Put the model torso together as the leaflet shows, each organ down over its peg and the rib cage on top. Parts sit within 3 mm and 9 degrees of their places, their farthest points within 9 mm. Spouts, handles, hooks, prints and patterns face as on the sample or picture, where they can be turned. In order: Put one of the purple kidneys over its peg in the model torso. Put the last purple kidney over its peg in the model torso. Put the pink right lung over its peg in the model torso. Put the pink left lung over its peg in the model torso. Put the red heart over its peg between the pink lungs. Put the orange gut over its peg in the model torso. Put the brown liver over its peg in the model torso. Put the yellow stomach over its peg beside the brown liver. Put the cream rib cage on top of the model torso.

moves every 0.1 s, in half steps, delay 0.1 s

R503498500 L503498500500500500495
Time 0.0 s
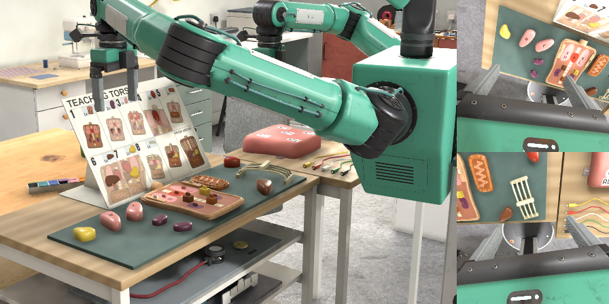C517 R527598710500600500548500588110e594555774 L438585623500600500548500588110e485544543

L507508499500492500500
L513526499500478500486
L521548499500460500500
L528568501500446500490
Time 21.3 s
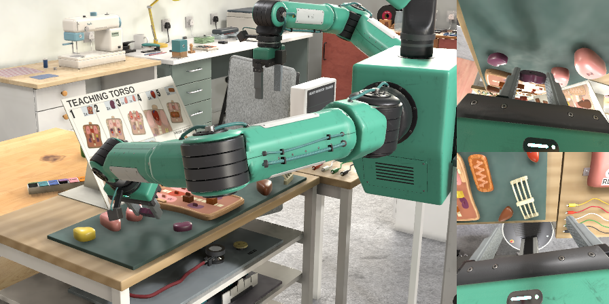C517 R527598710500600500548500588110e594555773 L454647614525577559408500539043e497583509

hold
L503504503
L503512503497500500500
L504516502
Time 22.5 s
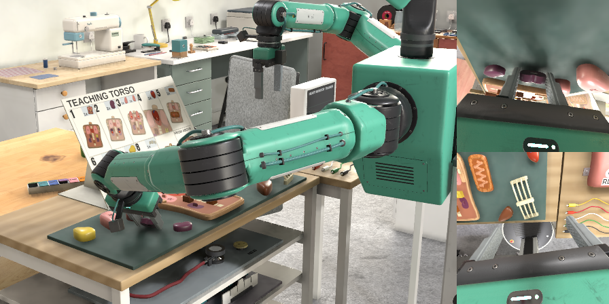C517 R527597710500600500548500588110e594555773 L455653614525577558408500539043e496585510

hold
L501498499500500500516
hold
L503498500
hold
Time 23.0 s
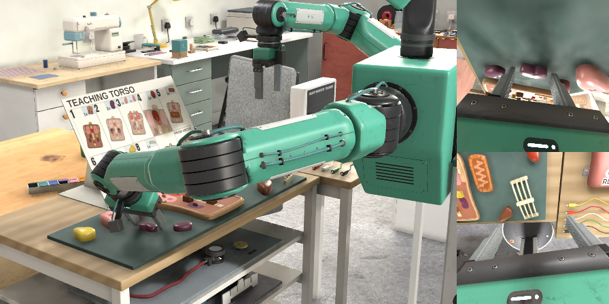C517 R527597710500600500548500588110e594555773 L455653614525577558408500539059e496585510

L500490494
L495474483
L491462476497500503500
L492462477489500505500
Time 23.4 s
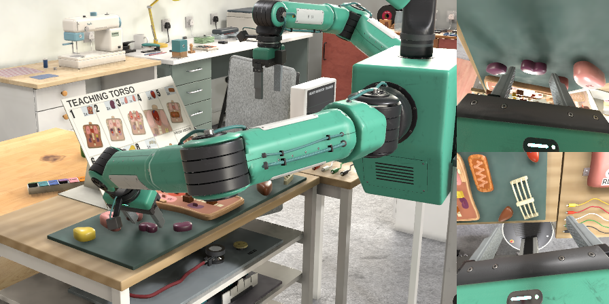C517 R527598710500600500548500588110e594555773 L454650612525577558408500539059e497584509

L499470487480500508500e496476507
L503482500471500511500
L505490509466500513500
L507492510464500515500
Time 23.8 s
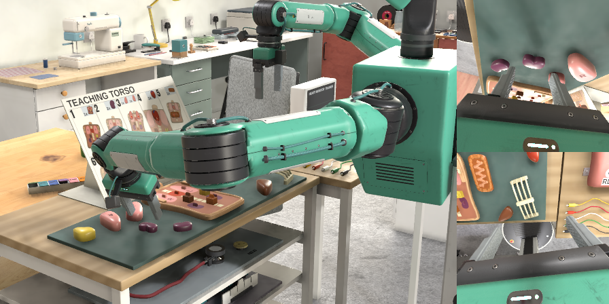C517 R527597710500600500548500588110e594555773 L453645610519587545408500539059e497580509

L505492509464500515500
L505492509466500513500
L505490509466500513500
L507490507466502513500e469466552
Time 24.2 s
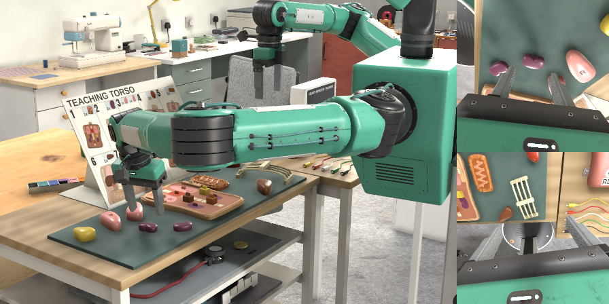C517 R527597710500600500548500588110e594555773 L454644611509597521408500539059e491575516

L504490507470502512500
L503490506479500509500
L503492503487500507500
L503496500494500503500
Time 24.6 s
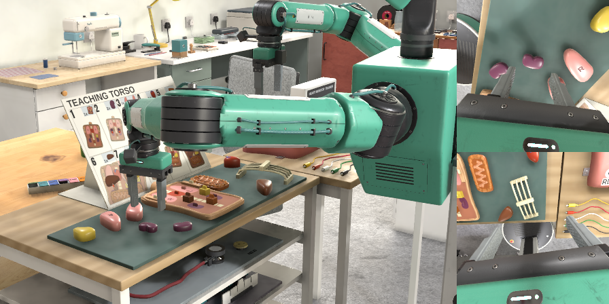C517 R527598710500600500548500588110e594555773 L454642613500600502408500539059e486569525

hold
hold
hold
L503500500500486500500
L501502499500470500496
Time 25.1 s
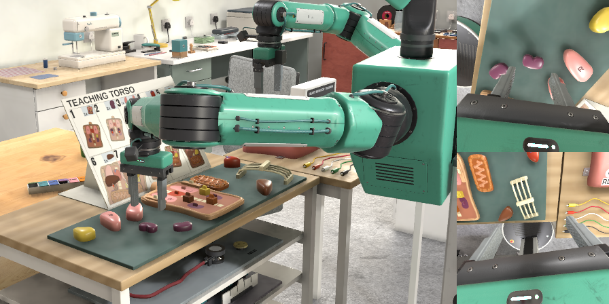C517 R527597710500600500548500588110e594555773 L454642613500600500408500539059e486569526

L501506499500452500500
L501508499500438500500
L503508497500432500500e497498506
L503508497500432500494
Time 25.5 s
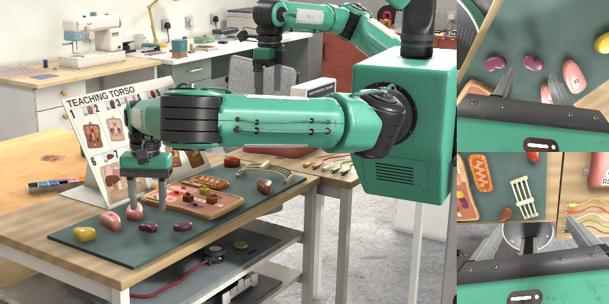C517 R527597710500600500548500588110e594555773 L454644613500600500400500507055e486569526

L503508500499430501500
L501508499499430501494
L501508499500430500500
L501508499500430500500e497500506
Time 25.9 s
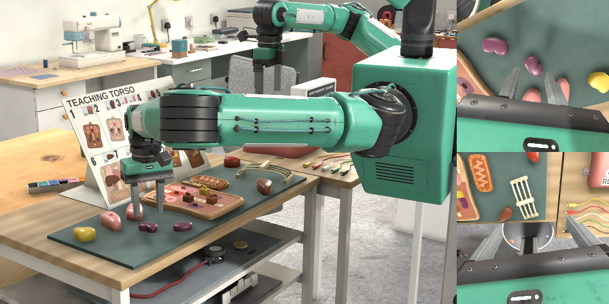C517 R527598710500600500548500588110e594555774 L454646612500600500410500457043e485569526

L501508499500434500500e498494504
L501506499499438501500
L501506499499450501500
L503506500500466500500
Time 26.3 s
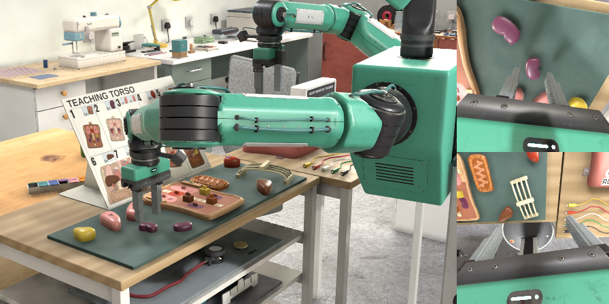C517 R527598710500600500548500588110e594555773 L454648612500600500442500419043e485569527

L501502499500482500500
hold
hold
hold
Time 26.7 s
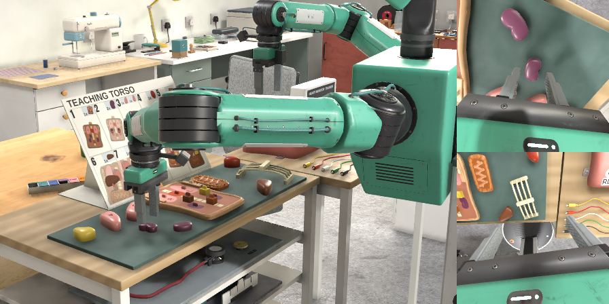C517 R527597710500600500548500588110e594555773 L454649612500600500456500410043e485570527

L504508502
L504518502
L503522503
L501520501
L503512500
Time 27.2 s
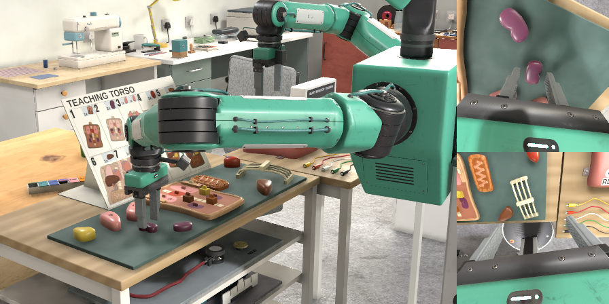C517 R527597710500600500548500588110e594555773 L454652612500600500455500410043e485571528

L503506500
hold
hold
L501498499501500501481
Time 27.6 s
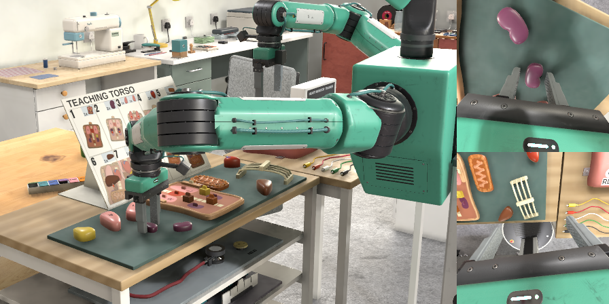C517 R527597710500600500548500588110e594555773 L454655612500600500455500410043e484572528

hold
L503498500500500500500
L501498501500500500496
L501494501
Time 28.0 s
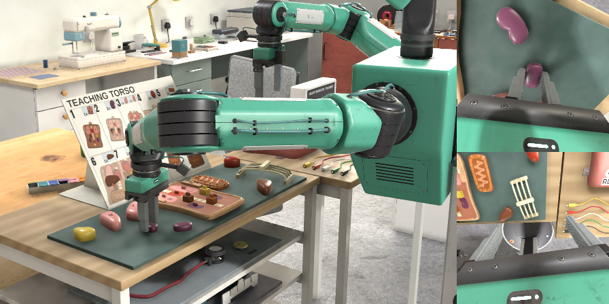C517 R527597710500600500548500588110e594555773 L454655612500600500455500410027e485572527

L504476502
L510458507500502500500
L528452532500504500500e492476521
L547456558500506500500e483472541
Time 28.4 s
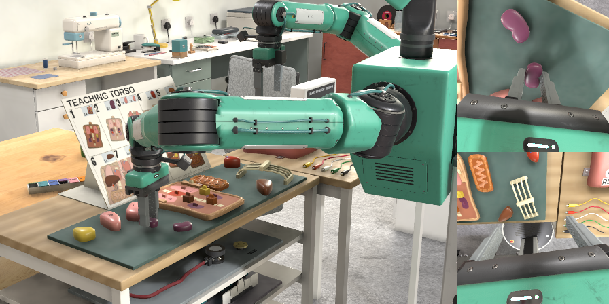C517 R527597710500600500548500588110e594555773 L455650613500600501455500411027e485571527

L559470574500508500500e476480556
L566484578500508500500e474482563
L569490581500510500500
L569490581500510500500
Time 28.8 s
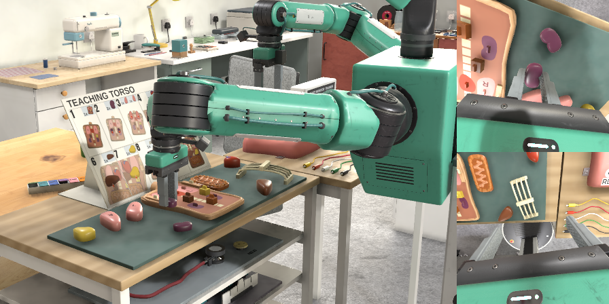C517 R527598710500600500548500588110e594555773 L467644627500600500450500413027e481565537

L569492581500508500500
L567492579500508500500
L566492578501510499500e484488587
L562496574501510499500e488486586
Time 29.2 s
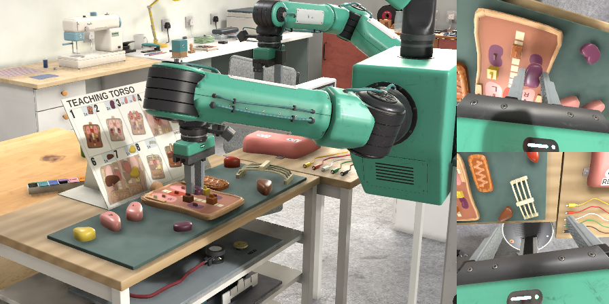C517 R527598710500600500548500588110e594555773 L481643644499600500445499417027e476563554

L545506553e491496566
L526516530500502500500e493508542
L511514512e495512518
hold
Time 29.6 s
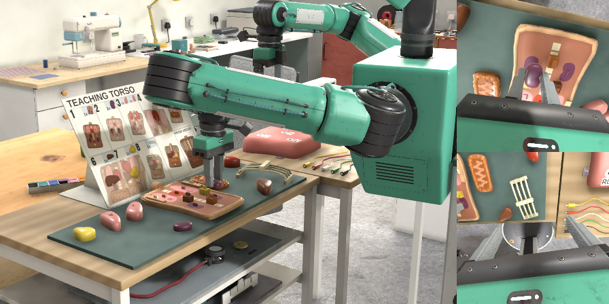C517 R527598711500600500548500588110e594555773 L491644656500600500441500419027e475561568

hold
hold
hold
hold
L500498497
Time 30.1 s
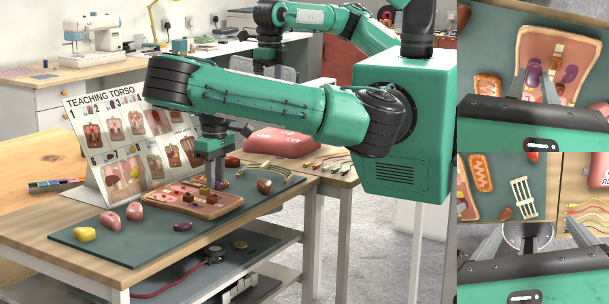C517 R527598710500600500548500588110e594555773 L492645656500600500441500420027e474562569

hold
L500498497
hold
hold
hold
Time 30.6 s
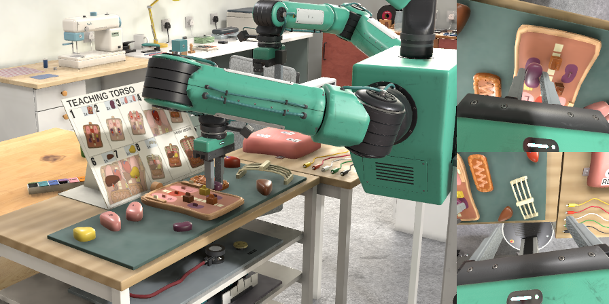C517 R527598710500600500548500588110e594555773 L491645656500600500441500420027e475562568

L503506500501502501500
L503512500
L503516500
L501516499
L501514499
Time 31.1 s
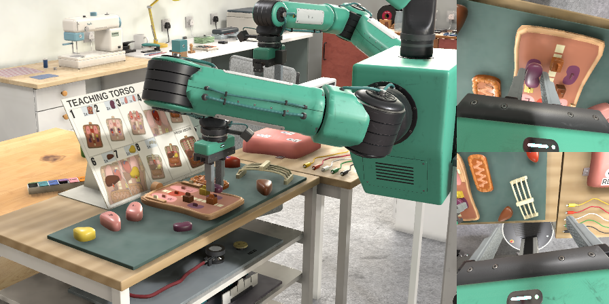C517 R527598710500600500548500588110e594555773 L492647656499600500440500420027e474563569

L500510500500500500490
L500510500
L501512499
L501512499
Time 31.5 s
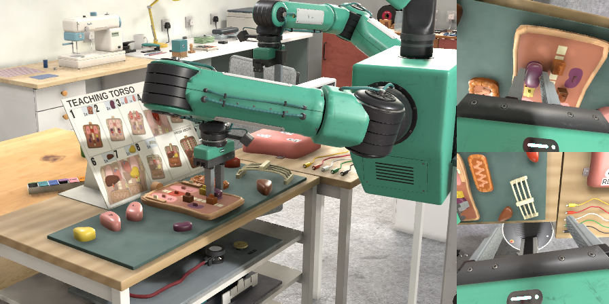C517 R527598710500600500548500588110e594555773 L491650656500600500440500420026e474565569

L501514499
hold
hold
hold
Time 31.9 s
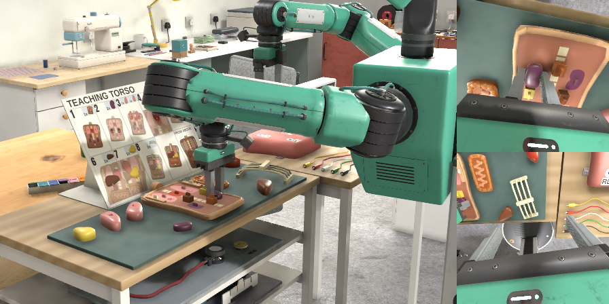C517 R528597710500600500548500588110e594555773 L491651656499600500440500420026e474566570

L501504499
L501500499500500500510
L501500499500500500506
L501494499
L503478497
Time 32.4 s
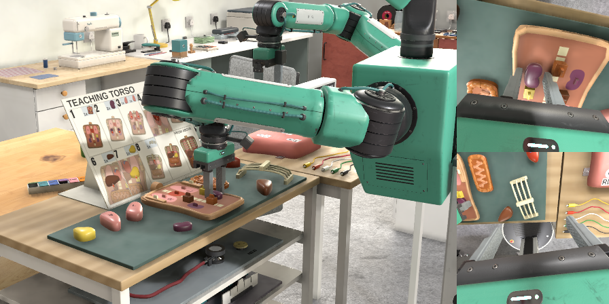C517 R527598710500600500548500588110e594555773 L491651656499600501440500420033e474566569

L500456492500496500500
L491440473500482500500
L481438449500468500504e516468438
L474454426500454500500e519478416
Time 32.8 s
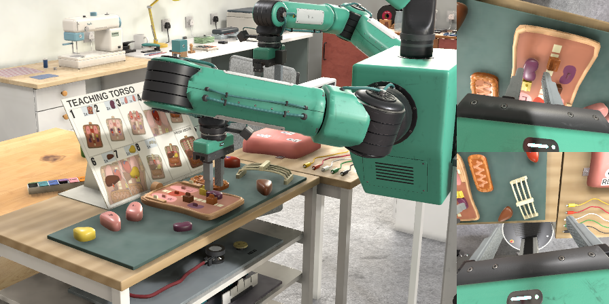C517 R527598711500600500548500588110e594555773 L491644654500600500444500417032e475562565

L468478412500444500500e522494404
L464494404500438500500e526504403
L464498404500438500507
L466502406499440499500
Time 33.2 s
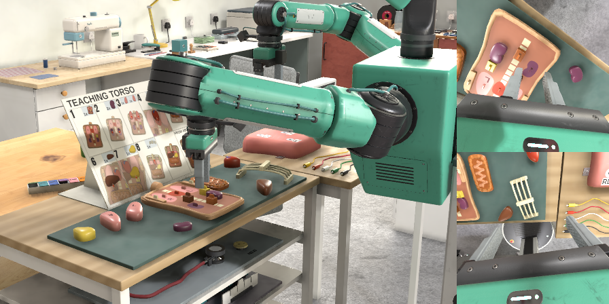C517 R527598710500600500548500588110e594555773 L483638636499600501481501402036e480559545

L468510409499442499500
L472528422500450500500
L479544440500462500500
L490548466497478500500e506516480
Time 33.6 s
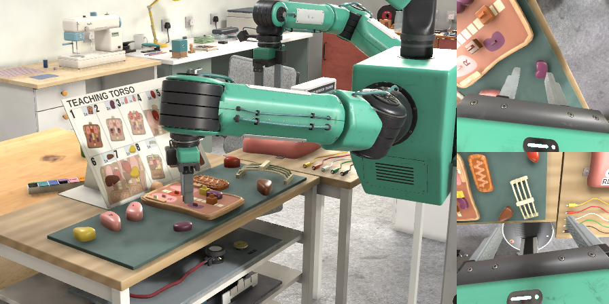C517 R527597710500600500548500588110e594555773 L475641617500600501523501403043e487565526

L498540486497490500500e496510504
L500520497e496504504
L501506499
hold
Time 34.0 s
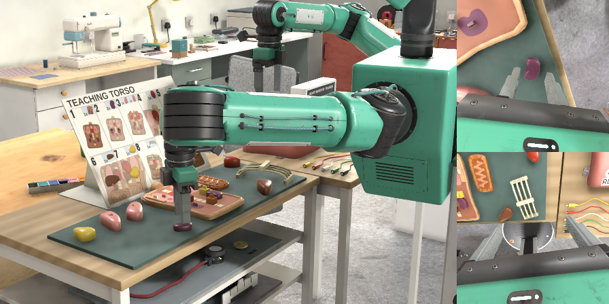C517 R527598710500600500548500588110e594555773 L474649612500600500533500406043e487568523

hold
L501498501
hold
L501498501
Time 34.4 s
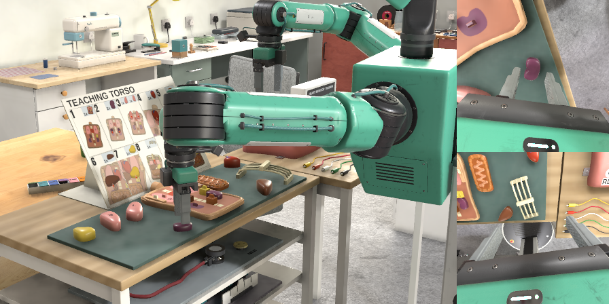C517 R527597710500600500548500588110e594555773 L473649612500600500533500406043e487568524

L503498503
hold
hold
hold
L503506500
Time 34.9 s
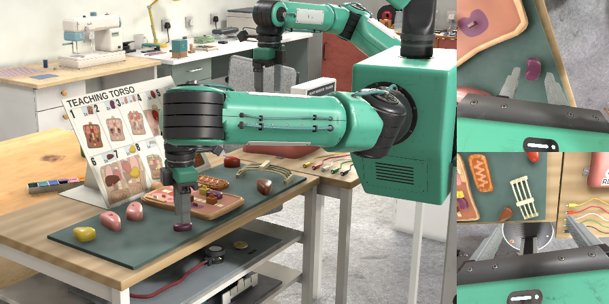C517 R527597710500600500548500588110e594555773 L474649613500600500533500406043e487568524

L503516500
L501522499
L501520499501502501500
L503512500
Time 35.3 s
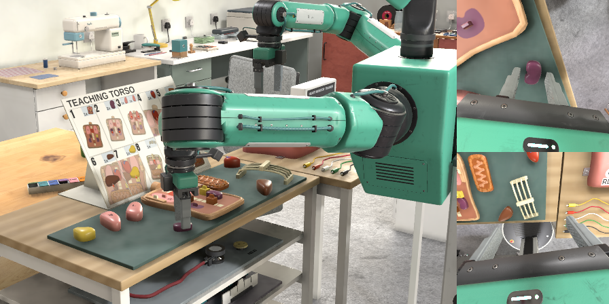C517 R527598710500600500548500588110e594555773 L474653613500600500533500406043e487569524

L503506500500500500481
hold
hold
hold
